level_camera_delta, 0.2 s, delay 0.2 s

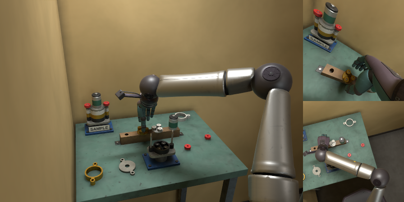R -24 509 847, 0 100 0, -13 0 99, 62, tips 15 9 125, 21 85 125, 4 85 125, -12 86 122, -27 88 109. Base. Camera 585, 1 43 90, 100 -2 0

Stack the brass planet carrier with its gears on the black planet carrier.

R499527501500500500491t500504500i500495500m500495500r500495500l500495500 B500500500
